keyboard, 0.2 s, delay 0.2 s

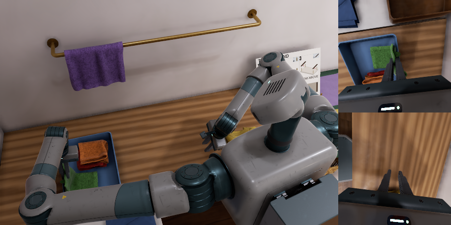R 175 1196 897, -21 94 27, -22 -31 92, 26. L -444 1154 712, -11 99 -3, -96 -11 -25, 8. Base. Camera 2099, 0 73 68, 100 0 0

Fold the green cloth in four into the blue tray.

L> d15 f13 w5 k1 e1 j3 x2
